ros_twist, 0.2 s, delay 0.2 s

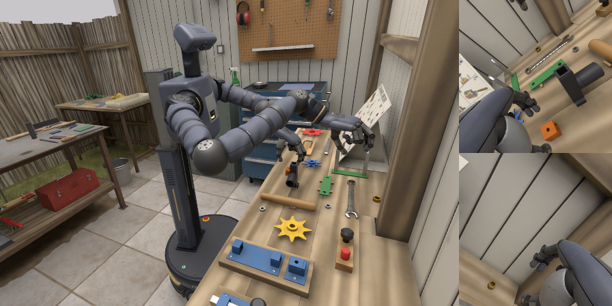R 649 -299 192, 37 -5 -93, 91 -21 37, 43, tips 15 18 124, 24 75 125, 6 76 125, -10 40 66, -21 39 60. L 464 -139 65, 0 1 -100, -98 21 0, 53, tips 15 -13 124, 23 -81 125, 6 -81 125, -10 -40 66, -21 -39 60. Base. Camera 455 -1002 508, -24 87 -42, 97 23 -8

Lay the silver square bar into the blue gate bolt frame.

right_twist: {linear: {x: 0.000, y: 0.000, z: 0.000}, angular: {x: 0.00, y: 0.00, z: 0.00}}
right_gripper: {position: 0.043}
right_thumb: {thumb_x: 0.000, thumb_y: 0.000, thumb_z: 0.000}
right_index: {index_x: 0.000, index_y: 0.000, index_z: 0.000}
right_middle: {middle_x: 0.000, middle_y: 0.000, middle_z: 0.000}
right_ring: {ring_x: 0.000, ring_y: 0.000, ring_z: 0.000}
right_little: {little_x: 0.000, little_y: 0.000, little_z: 0.000}
left_twist: {linear: {x: 0.003, y: -0.005, z: -0.046}, angular: {x: 0.00, y: 0.00, z: 0.00}}
left_gripper: {position: 0.039}
left_thumb: {thumb_x: 0.000, thumb_y: -0.009, thumb_z: 0.000}
left_index: {index_x: 0.000, index_y: 0.016, index_z: 0.000}
left_middle: {middle_x: 0.000, middle_y: 0.016, middle_z: 0.000}
left_ring: {ring_x: 0.000, ring_y: 0.000, ring_z: 0.000}
left_little: {little_x: 0.000, little_y: 0.000, little_z: 0.000}
cmd_vel: {linear: {x: 0.000, y: 0.000}, angular: {z: 0.00}}
